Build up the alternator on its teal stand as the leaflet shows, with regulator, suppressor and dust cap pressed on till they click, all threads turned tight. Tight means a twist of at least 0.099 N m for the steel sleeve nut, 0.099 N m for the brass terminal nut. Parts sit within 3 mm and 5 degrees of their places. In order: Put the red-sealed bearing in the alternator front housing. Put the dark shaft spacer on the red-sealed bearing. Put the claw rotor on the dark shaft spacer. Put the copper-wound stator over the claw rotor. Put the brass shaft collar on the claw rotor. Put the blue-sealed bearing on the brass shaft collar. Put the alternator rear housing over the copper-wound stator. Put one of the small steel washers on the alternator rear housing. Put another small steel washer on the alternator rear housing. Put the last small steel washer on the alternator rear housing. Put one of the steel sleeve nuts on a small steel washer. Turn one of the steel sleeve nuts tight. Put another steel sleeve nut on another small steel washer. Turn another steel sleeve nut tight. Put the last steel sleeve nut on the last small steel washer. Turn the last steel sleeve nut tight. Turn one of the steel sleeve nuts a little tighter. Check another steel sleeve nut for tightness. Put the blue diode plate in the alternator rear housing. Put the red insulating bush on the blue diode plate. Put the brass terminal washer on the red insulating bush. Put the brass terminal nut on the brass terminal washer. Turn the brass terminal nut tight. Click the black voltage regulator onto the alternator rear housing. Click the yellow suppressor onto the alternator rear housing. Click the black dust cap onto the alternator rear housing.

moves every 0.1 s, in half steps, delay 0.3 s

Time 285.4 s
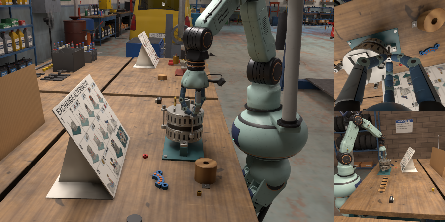C519 R523592511500600500420500440011t500486647i511507647m489507647e574486568

R501500498500610500500t500512494
R501498498500610500500
R499498497498612499500
R498500499498612499500
R500500500500610500500
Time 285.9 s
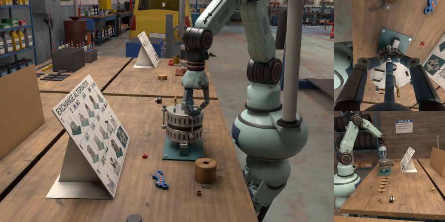C519 R523592511500600500408500538008t500488646i510506646m490506647e574486568

R501498498500610500500
R499498497500612500500
R499500497498612499500
R499500497498604499500
R498498499500566500500
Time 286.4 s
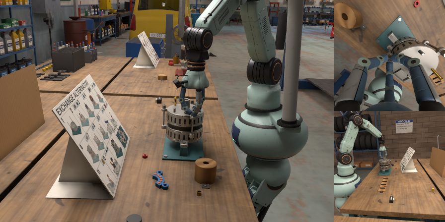C519 R523592511500600500486500599008t500488646i510506646m490506647e574486568

hold
R501498498500504500500
hold
Rm515488490
R498500499t500508496i490494494m511491493
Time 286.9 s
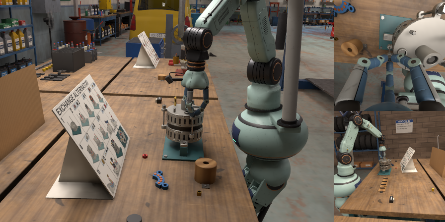C519 R523592511500600500545500589008t500488646i510507646m490507647e574486568

Rt500503499i496498498m504497498
Rt500499500i501501500m499501500
Rt500497500i503501500m498502500
Rt500496500i504502500m497502500
R500500500i503501500
Rt500498500i501500500
Rm498500499
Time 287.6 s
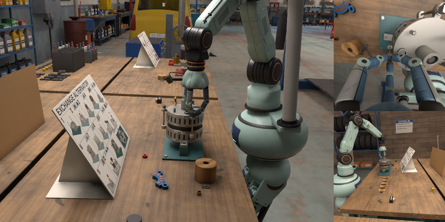C519 R523592511500600500545500589012t500486647i512508646m488508647e574486567

R500498500500498500500t500499500i501500500
R500494500500484500500t500499500
R500492500500466500500m499500500
R500494500499436502500
R500498500499410502500
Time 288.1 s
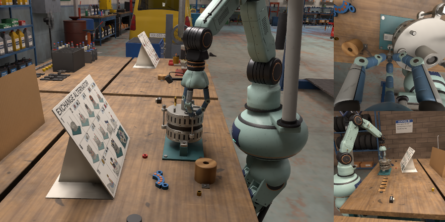C519 R523592511500600500543500590018t500483647i515508646m485509646e574486568

R500500500502398501500
R500500500502396501500
R500500500500396500500
R500500500500396500500
R500500500500396500500
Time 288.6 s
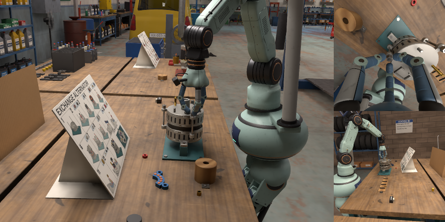C519 R523591511499600500473500596019t500482647i515509646m485509646e574485568

R500500500500396500500
R500500500502396501500
R500500500502396501500
R500500500500396500500
R500500500500394500500
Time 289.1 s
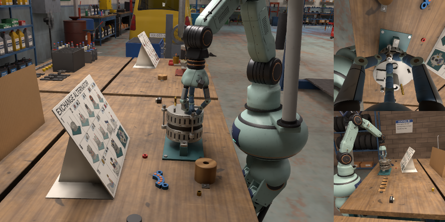C519 R523591511500600499405500531019t500482647i515509646m485509646e574485568

R500500500500394500500
R500500500500396500500
R500500500502396501500
R500500500502396501500
R500500500500396500500
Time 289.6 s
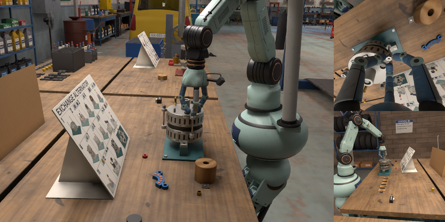C519 R523591511500600500421500438019t500482647i515509646m485509646e574485568

R500500500500394500500
R500500500502396501500
R500502500502400501500
R500506500500424500500
R500508500500452500500
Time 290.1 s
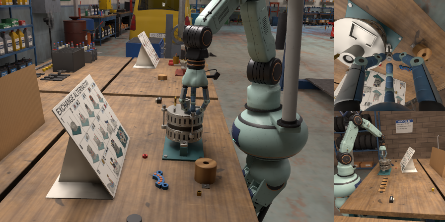C519 R523591511500600500507500400019t500482647i515509646m485509646e574485568

R500506500500476500500
hold
hold
Rt500505500i497498500m503498500
hold
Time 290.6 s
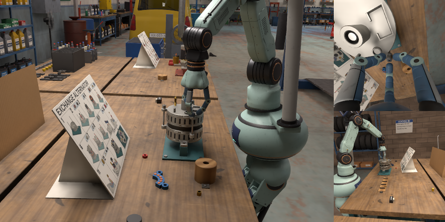C519 R523592511500600500555500417019t500482647i515509646m485509646e574486567

Rt500505500i497498500m504497500
Rt500501500i497498500m504497500
Ri496498500m504498500
Rt500502499i499500500m501500500
Rt500513494i488493492m513493492
Rt500522487i476486482m525486481
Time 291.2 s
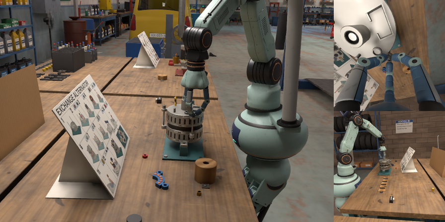C519 R523592511500600500555500416012t500486647i513507646m489507647e574486567

R500500500500504500500t500528481i469482472m532481471
R500500500500524500500t500527482i469483474m530481473
R500504500500550500500t500525483i472485477m526483476
R500506500500568500500t500520486i472485476m526484476
R500506500500580500500
R502506501500584500500
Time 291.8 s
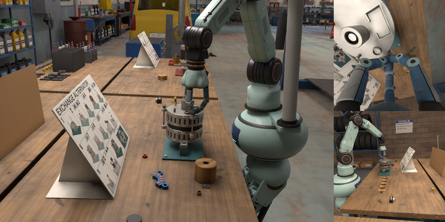C519 R523591511500600500548500412000t500494643i509503644m495504644e574486568

R502506501498586499500
R502506501499584497500
R501506498501582498500
R501506498500566500500
R503506499500548500500
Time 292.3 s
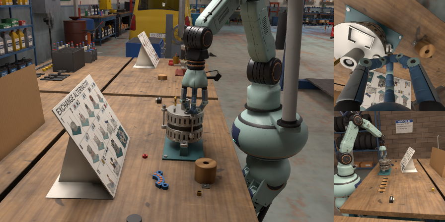C519 R523591511500600500479500402000t500494643i509504644m495504644e574486568

R501506498498540499500
R501506498498538499500
R501506498500538500500
R502506496500536500500
R502506496500524500500
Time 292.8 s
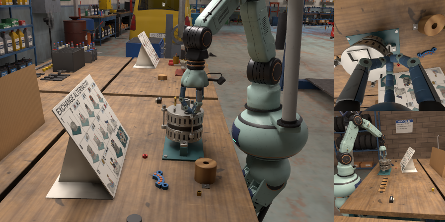C519 R523591511500600500431500428000t500494643i509504644m494505644e574486568

hold
hold
R502506496498516499500
R502506496498532499500
R502506496500538500500
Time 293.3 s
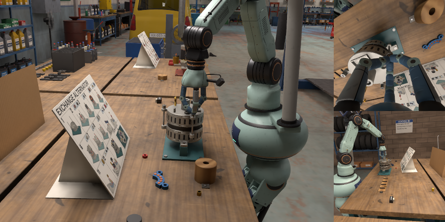C519 R523591511500600500416500446000t500494643i509504644m494505644e574486568

R502506496500536500500
R502506496500524500500
hold
hold
R500506496498518499500
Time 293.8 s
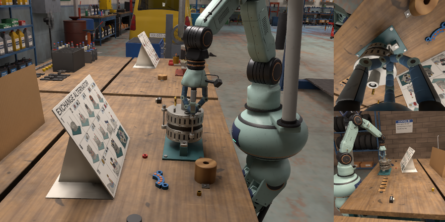C519 R523591511500600500405500468000t500494643i509504644m494505644e574485568

R500506496498534499500
R500506496498538499500
R500506496500536500500
R500506496500524500500
hold
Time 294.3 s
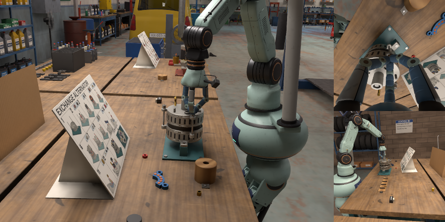C519 R523591511500600500402500482000t500494643i509504644m494505644e574485568

R500506496498504499500
hold
hold
R500506496500516500500
R500506496500530500500
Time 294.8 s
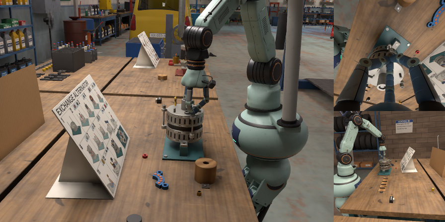C519 R523591512500600500400500499000t500494643i509504644m494505644e574485568

R500506496500524500500
hold
hold
Ri471485476
Rt500513491i478489484m518487484
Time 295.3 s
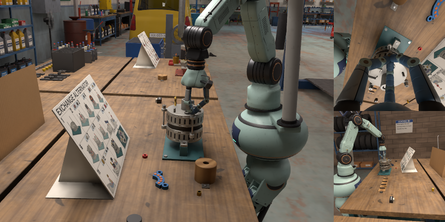C519 R523591512500600500401500512000t500494644i510504644m495506644e574485568

Rt500499499i494498496m502496496
Rt500488503i506505502m490504502
Rt500486504i509507503m488505503
Rt500484504i510508503m487506503
Rt500492502i505504501m494503502
Rt500499500i501501500m498501500
Rt500502500
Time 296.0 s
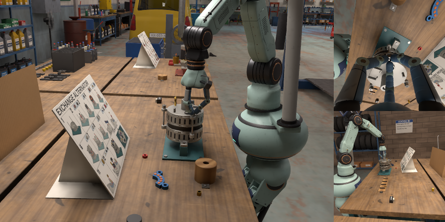C519 R523591511500600500401500513014t500485645i513507646m488508645e574486568

Rm499500501
hold
Rt500501500
Rm498501501
hold
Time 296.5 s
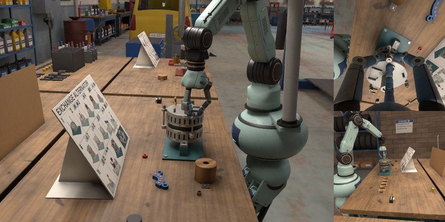C519 R523592511500600500401500513024t500480647i517510647m484509646e574486568

hold
R500504500
Rm498502501
Rm497502501
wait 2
R499484502500488500500
R501462503500474500500m496503502
R501442507500462500500m499501501
R501438518500452500500m501499500
R504454547500444500500m502499499
R505474574500438500500
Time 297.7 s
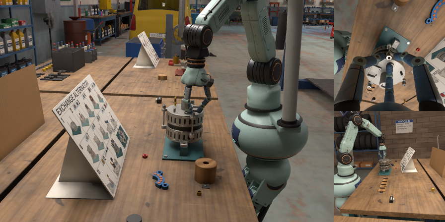C519 R523588511500600500400500504026t500480647i517510647m481511647e575485569

R506486592500438500500
R508492599503436499500
R507496601503434499500
R507502595502436501500
R505518574502442501500
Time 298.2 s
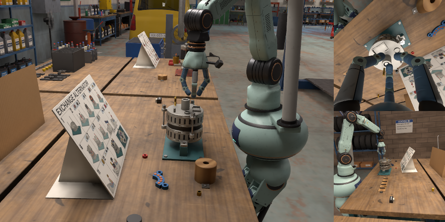C519 R524578526500600499411499454025t500480647i517510647m482510647e583480580

R505532550503446499500
R501536524503460499500
R499534508502472501500
R499520502502486501500
R502508501
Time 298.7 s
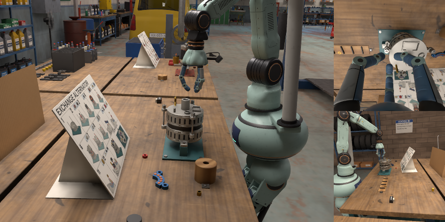C519 R526580547501600499450500413025t500480647i517510647m482510647e591477589

hold
R500500500500500500500
hold
hold
hold
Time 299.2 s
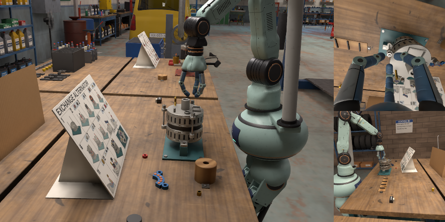C519 R526585549501600500462500408025t500480647i517510647m482510647e589478588

R500504500500494500500
R500508500500486500500
R498510499499480502500
R498512499499476502500
R500514500500480500500
R500516500500486500500
R498520499
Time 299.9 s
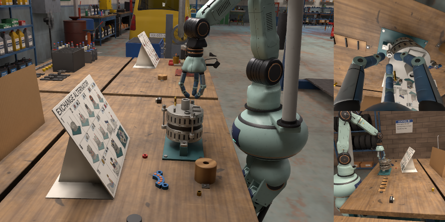C519 R525587549500600500470500405025t500480647i517510647m482510647e589478588

R500522500
R500516500
hold
hold
Rt500505500i496497500m504497500
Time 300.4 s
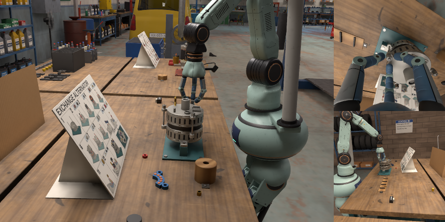C519 R525591549500600500481500402025t500480647i517510647m482510647e586478587

hold
Rt500506500i496497500m505497500
Rt500506500i495497500m505497500
Rt500505500m505497500
Rt500500499i495497500m505497500
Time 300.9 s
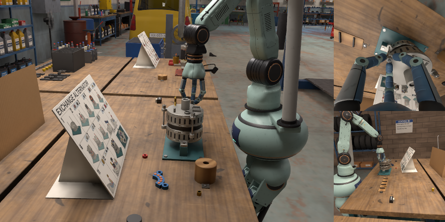C519 R525592549500600500481500402017t500484647i514508647m485508647e586478586

R500500500t500503499i498499499m502499499
Rt500514493i485491490m515492490
Rt500524486i474485479m526485479
Rt500529480i467481470m533481470
Rt500528481i468481471m532481471
Ri468481472
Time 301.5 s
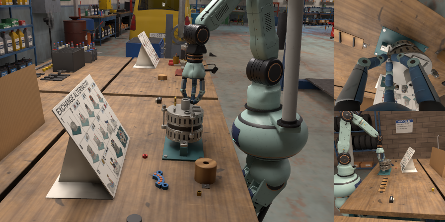C519 R525592549500600500481500402009t500488647i511506647m490506647e586478587

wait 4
R498496499
hold
hold
R499496497500524500500
R499496497500552500500
R498496499500572500500
R498496499500580500500
R499496497500568500500
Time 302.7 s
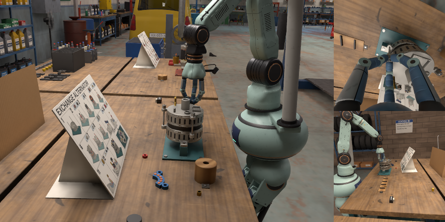C519 R525592549500600500469500405006t500489646i510505646m491505646e586478586

R501496498499550502500
R501496498497540501500i466484472m529480473
R499496497498538499500
R499496497500538500500
R499496497500536500500i466485472m528478473
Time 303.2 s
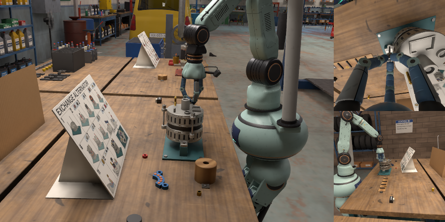C519 R525592549500600500422500437006t500489646i512504646m492507646e586478586

R499496497500524500500
hold
hold
R499496497499516502500
R499496497499532502500i465486472m528477473
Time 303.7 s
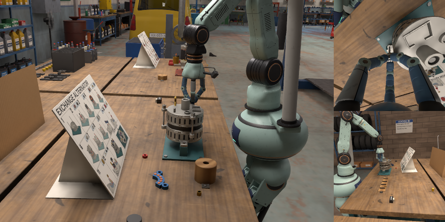C519 R525592549500600500408501461006t500489646i512504646m492507646e586478586

R499496497500538500500
R499496497500536500500
R499496497500524500500
hold
Rt501527482i464487471m527476472
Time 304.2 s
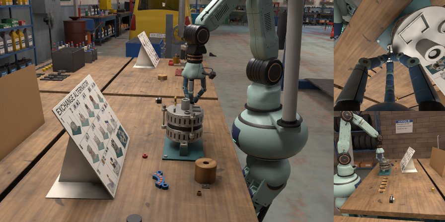C519 R525592549500600501402500481006t500489646i511504646m492507646e586478586

hold
R499496497497504501500
R499496497497516501500
R499496497500530500500
R499496497500536500500
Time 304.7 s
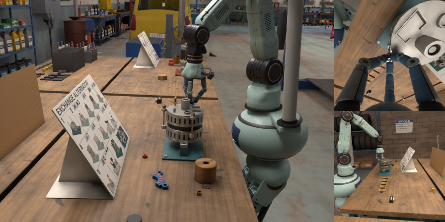C519 R525592549500600501401500488006t500489646i511504646m492506646e586478586

R499496497500536500500
R499496497500524500500t501527482i464487471m527475472
hold
hold
R497496497499518502500t501527482i464488471
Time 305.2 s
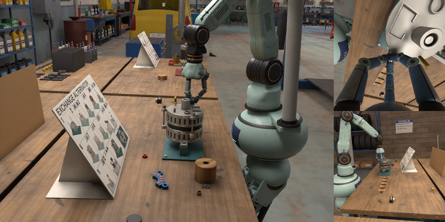C519 R525592549500600500401500513007t500489646i511504646m492506646e586478586

R497496497499530502500t501527482m526474472
R499496497500522500500t501527482
R497496497500510500500t501527482
Rt501527482
Rt501527482
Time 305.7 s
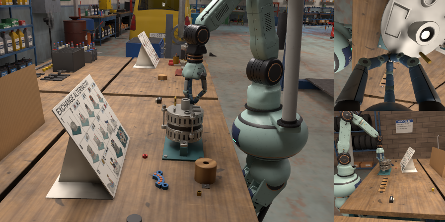C519 R525592549500600500404500527007t500489646i511504646m492506646e586478586

R497496497499504502500t501527482i463489471
R497496497499518502500t502527482m526473472
R497496497500530500500t502527482
R497496497500522500500t502527482
Rt502527482
Rt502527482
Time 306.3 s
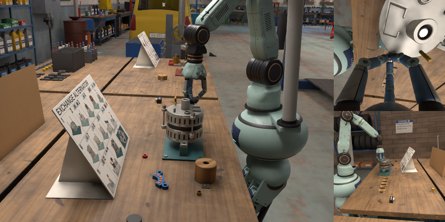C519 R525592549500600500406500533007t500489646i511504646m492506646e586478586

Rt502527482
Rt501521487i471488479m523480479
Rt500508497i489497495m508492495
Rt500499500i501501500m499500500
Rt500497500i502502500m497501500
Rt500496499i504503499m496502499
R500498500500502500500t500494499i506505500m493503499
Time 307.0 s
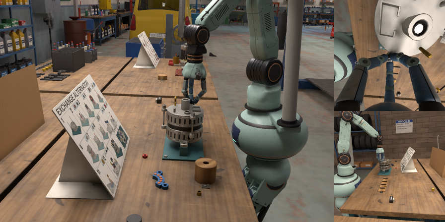C519 R525592549500600501409500541008t500488647i512504646m491507647e586478586

Rt500494499i504504500m493503499
Rt500497500i502503501m496501501
hold
hold
hold
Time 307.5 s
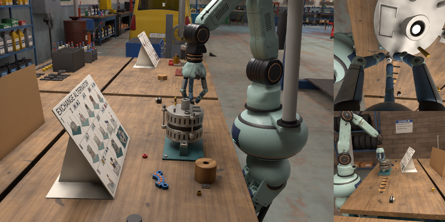C519 R525592549500600500409500542024t500480646i517509646m483511646e586478586

hold
R500502500
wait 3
R498478499
R493458497500496500500
R482454490500480500500
R471462481500460500500
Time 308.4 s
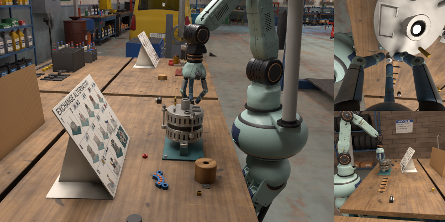C519 R525592549500600500409500542025t500480647i517510647m482510647e586478586

R459472474500442500500
R450480470500432500500
R446484468500428500500
R444486467500428500500
R445486466500428500500
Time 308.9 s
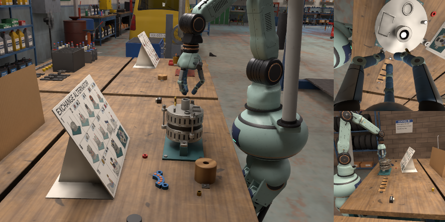C519 R519582545500600500401500516025t500480647i517510647m482510647e585479586

R447488466499428502500
R452496471499428502500
R458506476502428501500
R470518483502432501500
R483528488499440502500
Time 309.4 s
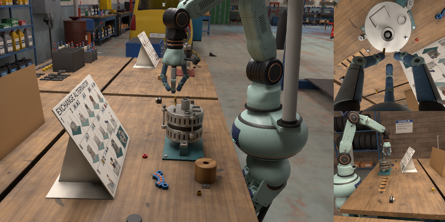C519 R504578536500600500413500451025t500480647i517510647m482510647e574483579

R492528494499454502500
R498524499500468500500
R500514500500484500500
hold
hold
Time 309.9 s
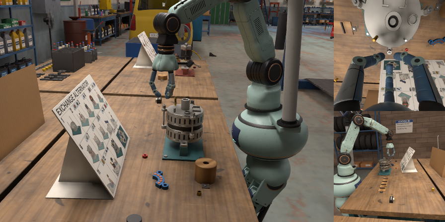C519 R497583532500600500454500411025t500480647i517510647m482510647e567487574

R500500500500500500500
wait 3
R502502501500506500500
R500504500500514500500
R500506500500522500500
R500508500500528500500
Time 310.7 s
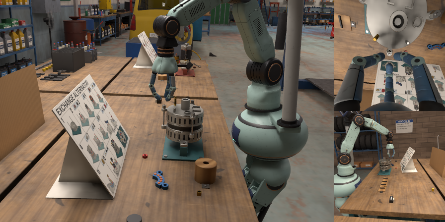C519 R497585532500600500461500408025t500480647i517510647m482510647e566488574

R500510500500532500500
R500510500500534500500
R500508500499532502500
R500508500497528501500
R500510500498520499500
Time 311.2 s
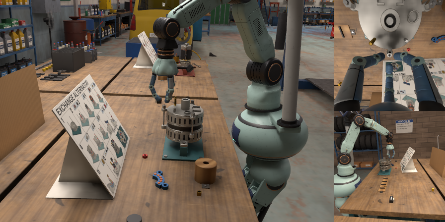C519 R497586532500600500442500418025t500480647i517510647m482510647e565488574

R500514500500512500500
R498518499500506500500
R500520500
R500514500
R500506500
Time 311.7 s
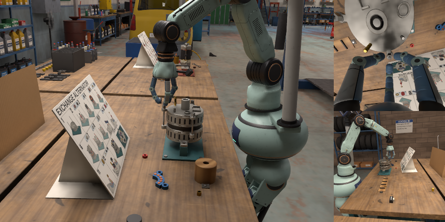C519 R497589532500600500425500433025t500480647i517510647m482510647e565488573

hold
hold
Rt500505500i495497500m505497500
hold
Rt500505500i495497500m505497500
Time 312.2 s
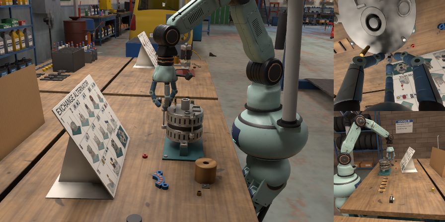C519 R497592532500600500425500434025t500480647i517510647m482510647e564489573

Rt500505500i495497499m505497499
Rt500505500i495497500m505497500
Rt500505500i499500500m505497500
Rt500509495i487493492m513492492
Rt500519487i475485480m525485480
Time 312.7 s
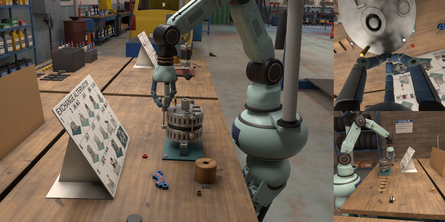C519 R497592532500600500425500434011t500486647i512507647m488507647e564489573

Rt500527481i467481470m533481469
Rt500526482i468482472m532482471
Rm531482472
Rt500525483
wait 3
R500496500
hold
hold
R500496500500516500500
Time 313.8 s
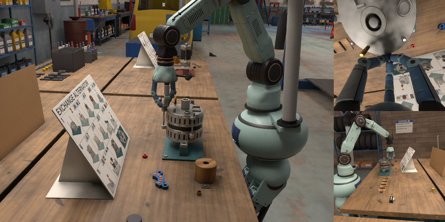C519 R497593532500600500425500434006t500489646i510505646m491505646e564489573

R500496500500530500500
R501496498500534500500
R501496498500528500500
R501496498500516500500
R501496498500506500500
Ri466486472m528479472
